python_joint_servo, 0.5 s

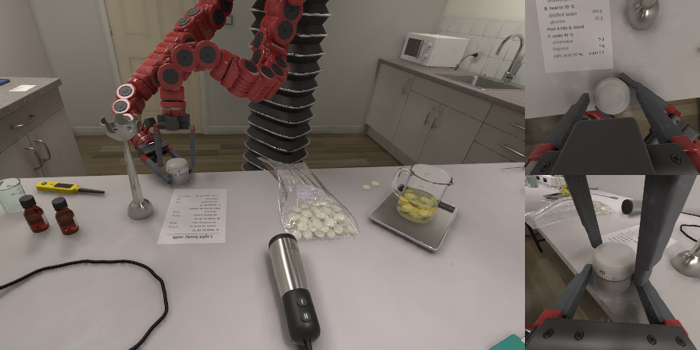R joints -5 20 -3 0 70 -25 60, 570 197 897, -13 92 -36, 99 14 0, 68. L joints -21 7 31 27 53 -39 82, 570 197 937, 16 20 -97, 77 -63 0, 80. Torso joints 791. Camera 907 835 1337, -63 -57 -53, -69 72 6
right.servo_j([-0.089, 0.342, -0.045, -0.006, 1.229, -0.444, 1.046])
right.gripper.move(0.068)
left.servo_j([-0.364, 0.128, 0.545, 0.471, 0.930, -0.686, 1.425])
left.gripper.move(0.080)
torso.move(0.791)

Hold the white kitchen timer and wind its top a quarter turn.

right.servo_j([-0.227, 0.357, 0.033, -0.032, 1.312, -0.452, 0.981])
right.gripper.move(0.051)
left.servo_j([-0.364, 0.127, 0.541, 0.469, 0.920, -0.684, 1.418])
left.gripper.move(0.040)
